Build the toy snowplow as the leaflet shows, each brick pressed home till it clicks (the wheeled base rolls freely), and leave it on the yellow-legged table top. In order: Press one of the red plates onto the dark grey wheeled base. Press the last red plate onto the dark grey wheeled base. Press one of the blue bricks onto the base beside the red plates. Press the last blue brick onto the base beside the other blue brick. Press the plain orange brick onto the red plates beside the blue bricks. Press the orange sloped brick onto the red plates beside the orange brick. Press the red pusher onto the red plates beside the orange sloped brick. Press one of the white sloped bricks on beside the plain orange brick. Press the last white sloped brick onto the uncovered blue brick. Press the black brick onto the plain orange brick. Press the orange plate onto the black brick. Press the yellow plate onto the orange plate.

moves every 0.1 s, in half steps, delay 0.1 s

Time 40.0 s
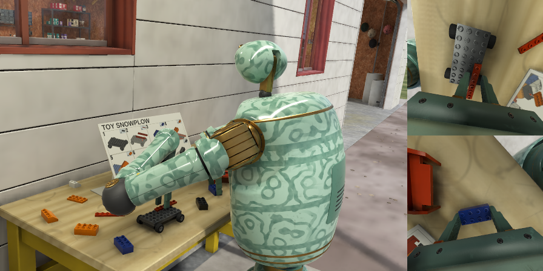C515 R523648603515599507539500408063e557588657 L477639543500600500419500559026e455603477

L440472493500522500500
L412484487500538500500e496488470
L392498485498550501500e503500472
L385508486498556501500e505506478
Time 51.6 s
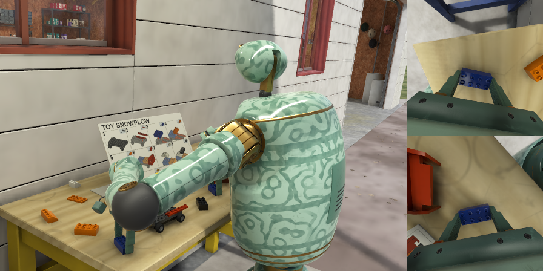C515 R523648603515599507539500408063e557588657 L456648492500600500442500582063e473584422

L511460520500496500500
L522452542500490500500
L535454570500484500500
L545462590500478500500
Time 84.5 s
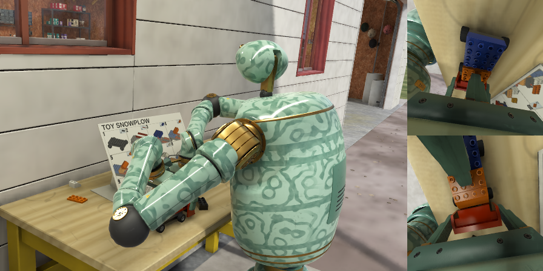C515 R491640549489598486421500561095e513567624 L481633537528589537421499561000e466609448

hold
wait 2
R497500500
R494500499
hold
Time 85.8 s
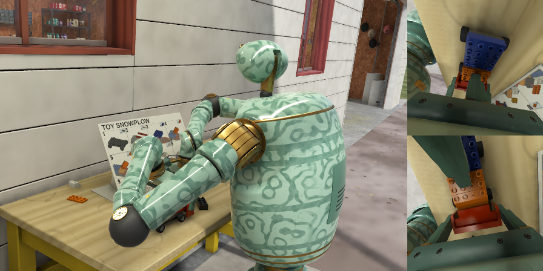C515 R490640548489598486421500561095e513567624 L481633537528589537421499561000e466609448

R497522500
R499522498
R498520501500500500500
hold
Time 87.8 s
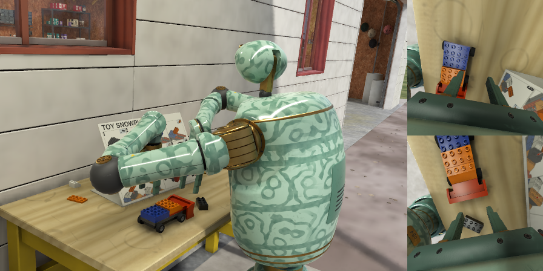C515 R497633561489598485421501561052e522561637 L465626541500600500421500561052e448587472

R502504499
hold
L500500500
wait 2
R502500499
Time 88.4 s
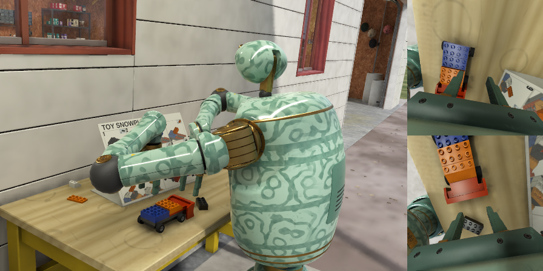C515 R497635562489598485421500561052e522562637 L465626541500600500421500562052e448587472

R503500497
hold
hold
hold
B501496504
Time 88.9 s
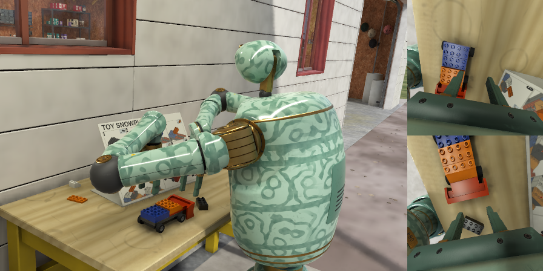C515 R497635561489598485421500561052e522562637 L465626541500600500421500562052e448587472

B504484516
B508469531
B512456542
B513451546
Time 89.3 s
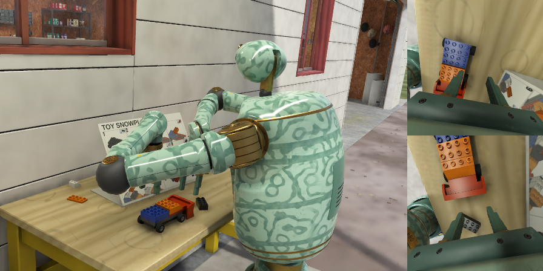C515 R497635565490598485417500556052e518562641 L466626543500600500418500557052e452587473

B512455543
B509466534
B505481519
hold
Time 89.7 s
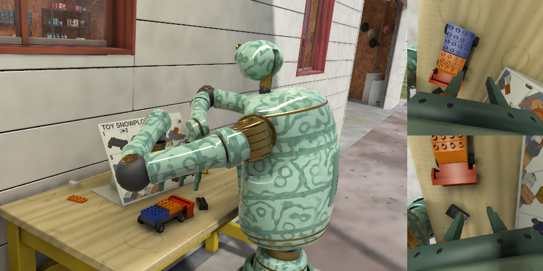C515 R496635574492598483412501547052e508562652 L468626548500600500412500547052e463587477

hold
hold
R501500502
hold
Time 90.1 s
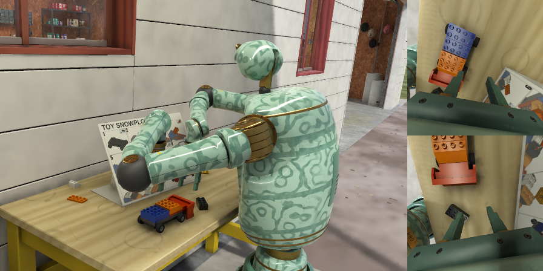C515 R496635573492598483411501546052e507562652 L468626548500600500412500547052e464587477

hold
hold
R498486504
R495466509
R488436520
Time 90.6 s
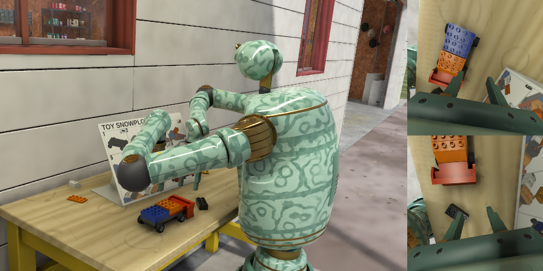C515 R496634574492598483411501546052e508562653 L468626548500600500412500547052e464587477

R483412530
R480392535
R479384538
R478380539
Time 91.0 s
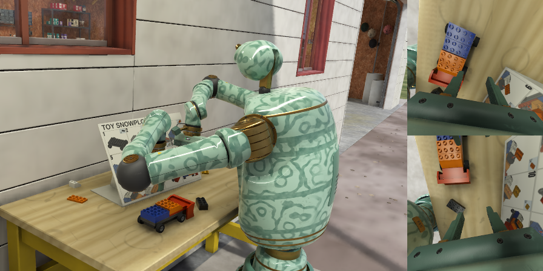C515 R492617579492598483411500546052e513550658 L468626548500600500412500547052e464587477

R476380540
R473382543
R471388550
R464402566
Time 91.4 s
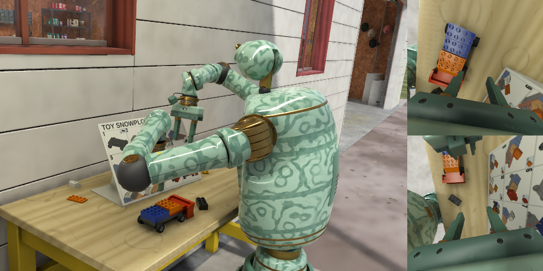C515 R487592588491598484411500546052e522536663 L468626548500600500412500547052e464587477

R454422585
R446450601499502498500
R443472610500506500500
R441490614498514501500
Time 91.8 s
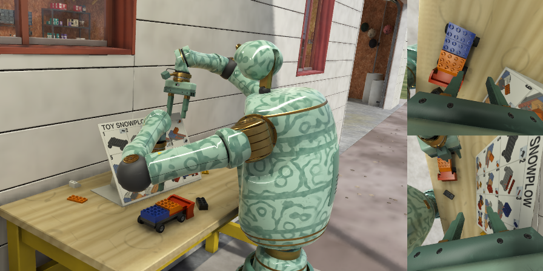C515 R478576605492598483412501547052e530533668 L468626548500600500412500547052e464587477

R439496615497524503500
R441500617498530504500
R441502617498532504500
R439506615498534504500
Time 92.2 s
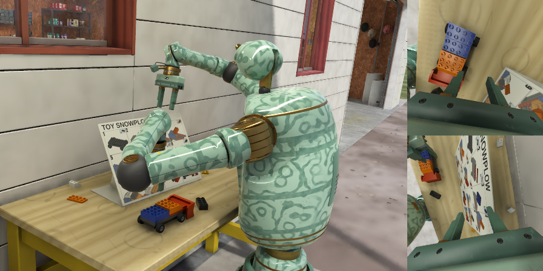C515 R465574629488598482419501559052e533537673 L468626548500600500412500547052e464587477

R439514615498536504500
R442532612498538507500
R449554607498538507500
R460578596499538506500
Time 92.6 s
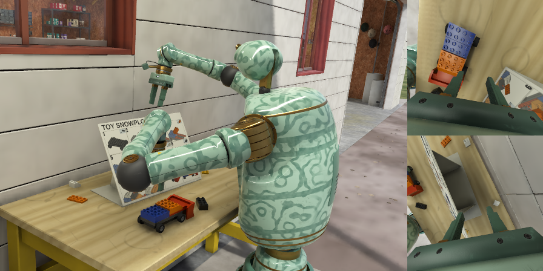C515 R453577652482597483436501577052e532542674 L468626548500600500412500547052e464587477

R469596582499538506500
R477610566499536506500
R482618554499536506500
R486624540501536507500e510552515
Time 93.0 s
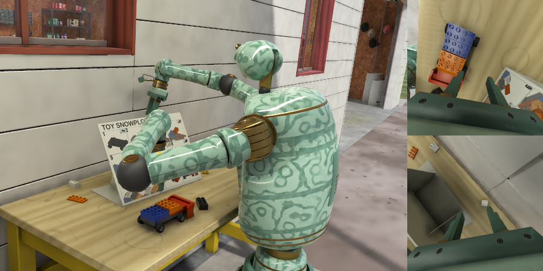C515 R446595670474596487458501591052e532553677 L468626548500600500412500547052e464587477

R490626526501534507500e510550512
R494626515501530507500e506548508
R497622505499528506500
R500602503501520504500
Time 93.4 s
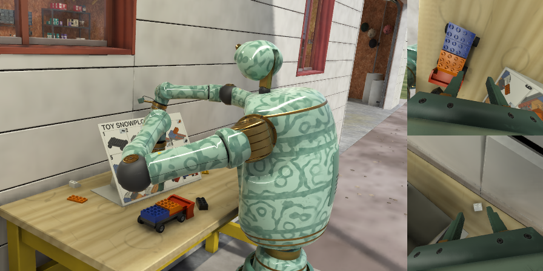C515 R444621676468595493480500598052e534563679 L468626548500600500412500547052e464587477

R502580499500512503500
R500552497
R502530499
R502512499
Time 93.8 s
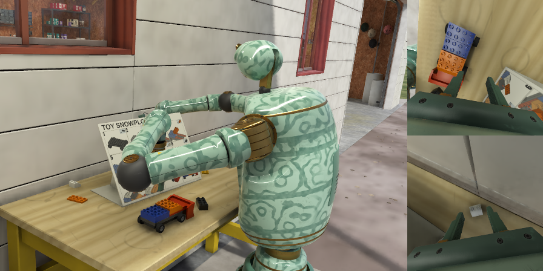C515 R444638676466594496490501600052e533571679 L468626548500600500412500547052e464587477

R502504499
hold
hold
hold
